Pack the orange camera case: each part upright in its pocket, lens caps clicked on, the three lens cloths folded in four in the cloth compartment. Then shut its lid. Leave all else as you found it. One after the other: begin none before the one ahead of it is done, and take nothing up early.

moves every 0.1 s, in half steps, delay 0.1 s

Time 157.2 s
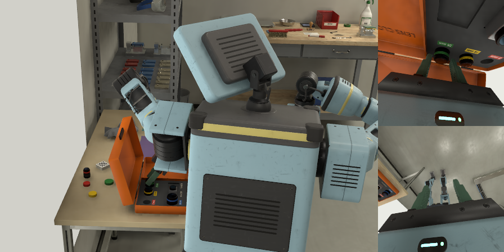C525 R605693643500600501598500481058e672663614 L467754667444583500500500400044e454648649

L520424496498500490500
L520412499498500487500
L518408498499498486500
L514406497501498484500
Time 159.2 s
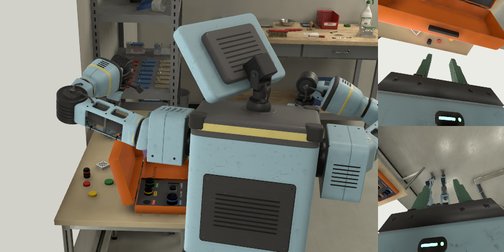C525 R605693643500600501598500481058e672663614 L427693674476597500500500400044e414649603

L417538540501500499500
L418540542501500499500e505498518
L422546540500500497500
L435562535500500497500
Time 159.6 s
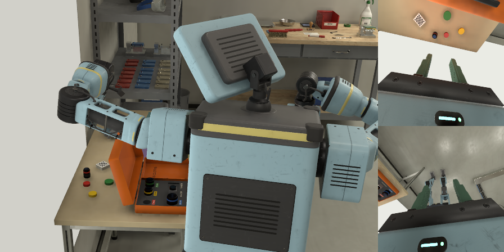C525 R605693643500600501598500481058e672663614 L412700681478598500500500400044e414649605

L449574532501500499503
L467586524500500497500
L481594518501500496500
L491600516501500496500
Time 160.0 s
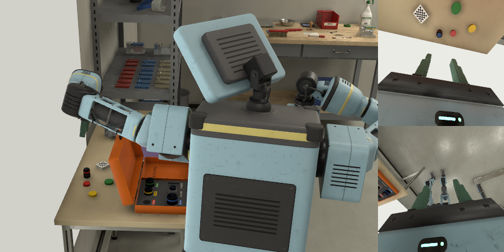C525 R605693643500600501598500481058e672663614 L401718687482598499500499400047e417648612

L495600514501500496500
L498592511
L499582507501500499500
L502566504
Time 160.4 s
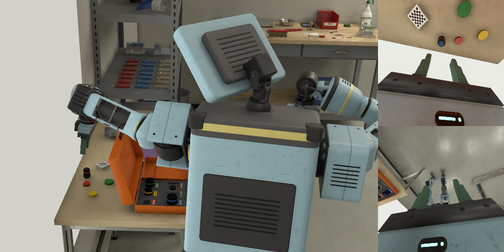C525 R605693643500600501598500481058e672663614 L399738690485599499500499400047e421652620

L504548501501500501500
L506536503502500504500
L504530501
L503520500500500503500
